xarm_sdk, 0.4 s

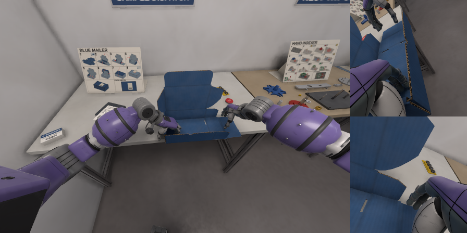R 583 -155 917, 1 14 -99, 100 4 2, 70, tips 15 4 124, 21 89 126, 4 89 126, -12 90 122. L 446 117 882, -6 9 -99, -54 83 11, 78, tips 15 1 124, 21 -92 125, 4 -91 125, -13 -95 122. Base. Head 12 47. Camera 129 17 1382, 67 14 -73, 21 -98 0
right.set_servo_cartesian([582.9, -155.4, 916.6, 178.9, -8.2, 92.4])
right.set_gripper_position(623)
right.move_thumb(15.0, 3.9, 124.4)
right.move_index(21.2, 89.2, 125.8)
right.move_middle(3.6, 89.4, 125.6)
right.move_ring(-12.3, 90.0, 121.7)
left.set_servo_cartesian([445.8, 117.2, 881.7, 173.9, -0.2, -147.0])
left.set_gripper_position(688)
left.move_thumb(15.4, 0.9, 124.1)
left.move_index(20.8, -92.3, 125.5)
left.move_middle(4.3, -91.3, 124.8)
left.move_ring(-12.6, -94.9, 121.9)
base.move(0.0, 0.0, 0.0)
head.move(12.1, 47.1)

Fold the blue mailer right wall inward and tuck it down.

right.set_servo_cartesian([629.5, -139.7, 888.2, 177.8, -8.7, 92.1])
right.set_gripper_position(627)
right.move_thumb(15.1, 4.4, 124.9)
right.move_index(21.2, 88.7, 125.8)
right.move_middle(3.6, 90.1, 125.2)
right.move_ring(-12.3, 89.9, 121.7)
left.set_servo_cartesian([443.9, 119.5, 866.4, 171.9, -0.5, -146.9])
left.set_gripper_position(728)
left.move_index(20.9, -95.3, 125.5)
left.move_middle(3.4, -97.1, 125.8)
left.move_ring(-12.7, -95.3, 121.9)
base.move(0.0, -0.1, 0.0)
